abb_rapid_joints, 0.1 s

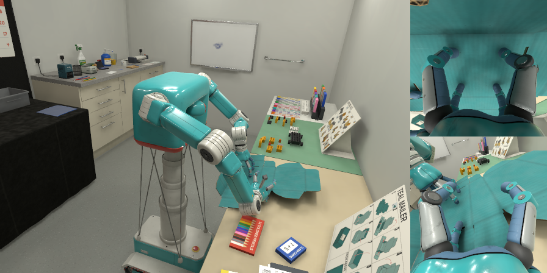R joints 79 36 -136 68 63 67 172, 498 -111 842, 11 99 -13, 50 -17 -85, 100, tips 0 -57 123, 56 0 123, 0 57 123, -57 0 123. L joints 49 18 -63 103 38 -99 35, 389 34 799, 23 0 -97, -69 71 -17, 90, tips 0 52 123, 52 0 123, 0 -52 123, -52 0 123. Torso joints 445. Base. Camera 544 -1134 1511, -28 87 -41, 94 33 5
T_ROB_R: MoveAbsJ [78.7,35.6,-136.1,67.9,62.7,66.5,172.5], vmax, fine, tool0;
T_ROB_R: g_MoveTo 100.2;
T_ROB_R: Set_thumb [0.0,-57.0,123.4];
T_ROB_R: Set_index [56.5,0.0,123.5];
T_ROB_R: Set_middle [0.0,56.5,123.0];
T_ROB_R: Set_ring [-56.6,0.0,123.5];
T_ROB_L: MoveAbsJ [49.0,17.7,-63.5,102.8,37.7,-98.5,35.2], vmax, fine, tool0;
T_ROB_L: g_MoveTo 90.3;
T_ROB_L: Set_thumb [0.0,52.0,123.4];
T_ROB_L: Set_index [51.7,0.0,123.4];
T_ROB_L: Set_middle [0.0,-51.7,123.3];
T_ROB_L: Set_ring [-51.6,0.0,122.9];
Set_torso [445.5];
Set_base [0.0,0.0,0.0];

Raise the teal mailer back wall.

T_ROB_R: MoveAbsJ [79.0,33.7,-135.0,67.4,62.7,65.1,172.7], vmax, fine, tool0;
T_ROB_R: g_MoveTo 100.0;
T_ROB_R: Set_thumb [0.0,-57.2,123.4];
T_ROB_R: Set_index [56.8,0.0,123.5];
T_ROB_R: Set_middle [0.0,56.8,123.4];
T_ROB_R: Set_ring [-57.0,0.0,123.4];
T_ROB_L: MoveAbsJ [49.0,17.2,-64.0,101.2,37.3,-98.3,35.1], vmax, fine, tool0;
T_ROB_L: g_MoveTo 90.2;
T_ROB_L: Set_thumb [0.0,51.9,123.5];
T_ROB_L: Set_index [51.9,0.0,124.5];
T_ROB_L: Set_middle [0.0,-51.9,123.3];
T_ROB_L: Set_ring [-51.4,0.0,123.4];
